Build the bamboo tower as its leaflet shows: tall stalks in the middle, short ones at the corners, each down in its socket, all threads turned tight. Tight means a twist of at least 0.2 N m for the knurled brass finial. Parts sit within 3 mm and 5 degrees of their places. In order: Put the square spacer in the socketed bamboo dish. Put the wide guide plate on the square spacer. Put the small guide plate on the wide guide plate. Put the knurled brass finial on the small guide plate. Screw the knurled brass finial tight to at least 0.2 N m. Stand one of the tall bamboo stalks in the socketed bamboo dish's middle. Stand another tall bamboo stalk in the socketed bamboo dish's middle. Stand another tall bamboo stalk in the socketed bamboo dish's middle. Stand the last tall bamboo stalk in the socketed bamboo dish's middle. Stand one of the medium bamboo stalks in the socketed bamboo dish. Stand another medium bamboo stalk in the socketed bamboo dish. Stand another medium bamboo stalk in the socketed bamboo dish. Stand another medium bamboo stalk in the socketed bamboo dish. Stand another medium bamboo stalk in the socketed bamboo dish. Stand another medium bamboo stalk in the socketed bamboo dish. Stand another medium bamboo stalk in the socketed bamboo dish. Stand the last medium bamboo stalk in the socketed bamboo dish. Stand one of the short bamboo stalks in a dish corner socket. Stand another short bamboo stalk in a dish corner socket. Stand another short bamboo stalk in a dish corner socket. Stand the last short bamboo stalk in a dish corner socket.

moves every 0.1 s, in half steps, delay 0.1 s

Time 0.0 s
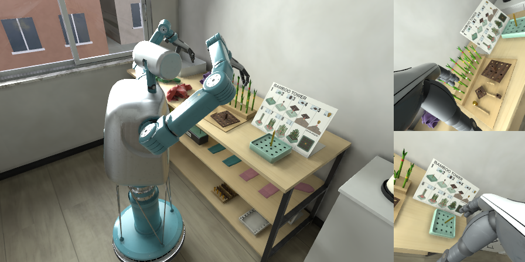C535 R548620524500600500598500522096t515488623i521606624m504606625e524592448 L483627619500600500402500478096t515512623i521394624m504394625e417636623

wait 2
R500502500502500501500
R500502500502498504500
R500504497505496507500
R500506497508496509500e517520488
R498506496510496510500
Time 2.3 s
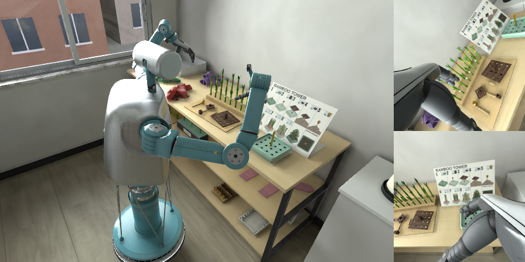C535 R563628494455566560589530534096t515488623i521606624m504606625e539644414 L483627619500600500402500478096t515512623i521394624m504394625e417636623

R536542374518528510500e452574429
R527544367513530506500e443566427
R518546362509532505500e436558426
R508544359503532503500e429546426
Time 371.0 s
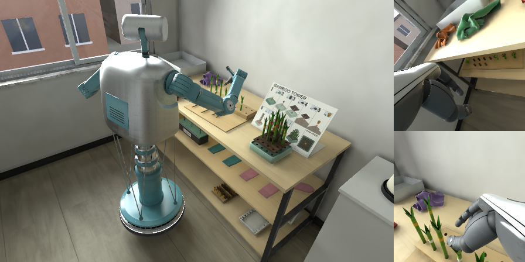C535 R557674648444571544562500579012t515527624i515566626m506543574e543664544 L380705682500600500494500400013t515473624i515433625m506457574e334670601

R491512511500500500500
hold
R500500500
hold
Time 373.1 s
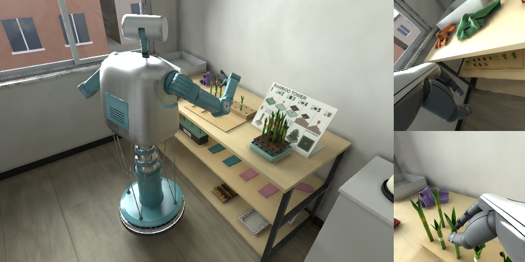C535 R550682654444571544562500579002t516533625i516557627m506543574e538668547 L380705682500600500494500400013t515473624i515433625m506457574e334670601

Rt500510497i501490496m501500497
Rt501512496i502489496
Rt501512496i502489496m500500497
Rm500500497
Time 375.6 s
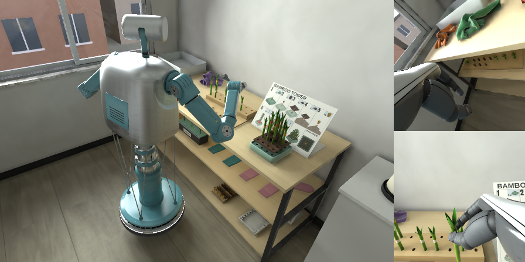C535 R567663599478565573591486540001t516535624i516556625m506545564e536674496 L380705682500600500494500400013t515473624i515433625m506457574e334670601

R543488395503528503500
R541486397502526504500
R541486397502526504500
R540486395501526506500
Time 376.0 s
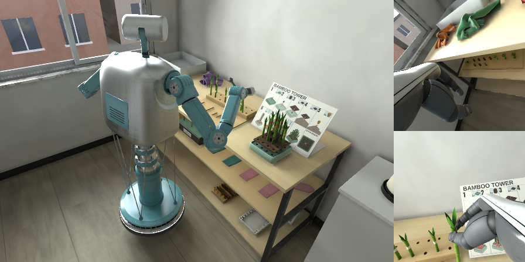C535 R576660577492562578597487521001t516535624i516556625m506545564e527674481 L380705682500600500494500400013t515473624i515433625m506457574e334670601

R540484395499526507500
R537484396496526507500
R534486393496526507500
R527486390495526509500
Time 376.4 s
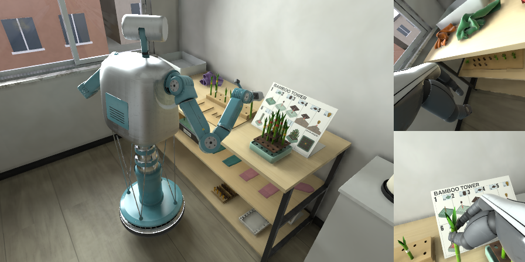C535 R584657555503563578600491503001t516535624i516556625m506545564e520673474 L380705682500600500494500400013t515473624i515433625m506457574e334670601

R519488389492528509500
R511488390492528509500
R505490390494528508500
R510494391494528508500
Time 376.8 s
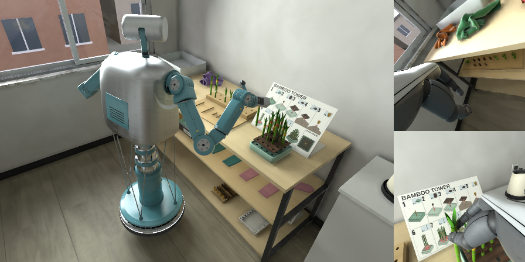C535 R588654532514566573599497484001t516535624i516556625m506545564e514672469 L380705682500600500494500400013t515473624i515433625m506457574e334670601

R523502400492530506500
R533518423492528506500
R530538460496522505500
R523546491497514503500
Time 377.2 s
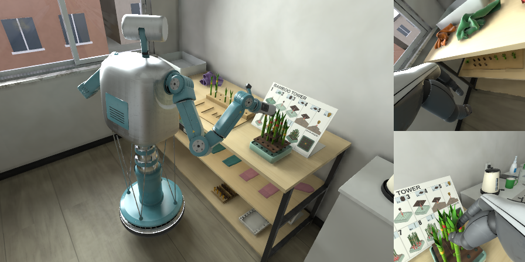C535 R594656514525570566594500465001t516535624i516556625m506545564e510672466 L380705682500600500494500400013t515473624i515433625m506457574e334670601

R515538507
R508526509
R503516505
R502508501
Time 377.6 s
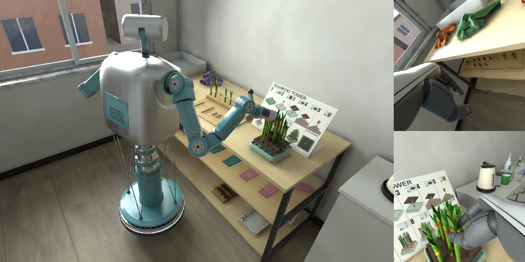C535 R597663515527571565592500461001t516535624i516556625m506545564e509674467 L380705682500600500494500400013t515473624i515433625m506457574e334670601

R500506500
R498506499
hold
hold
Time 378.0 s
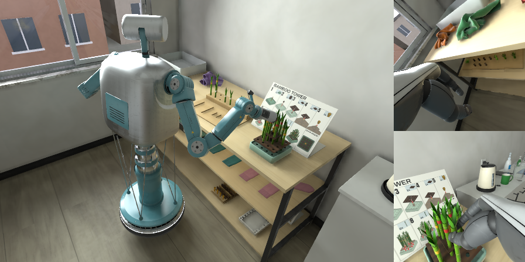C535 R597664515527571565592500461001t516535624i516556625m506545564e508675468 L380705682500600500494500400013t515473624i515433625m506457574e334670601

hold
R502502501
R500506503
R500508503
R500508503
R502506501
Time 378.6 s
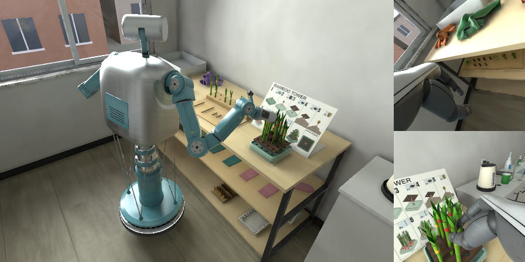C535 R597665515527571565592500461001t516535624i516556625m506545564e507675468 L380705682500600500494500400013t515473624i515433625m506457574e334670601

R500506500
R500506500
R500506500
R500506500
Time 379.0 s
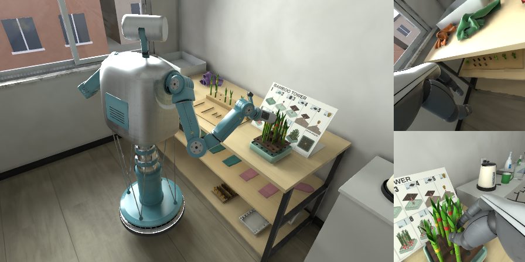C535 R597667515527571565592500461001t516535624i516556625m506545564e507676468 L380705682500600500494500400013t515473624i515433625m506457574e334670601

R500506500t502512497m500501499
R500508500
R500510500
R498512499
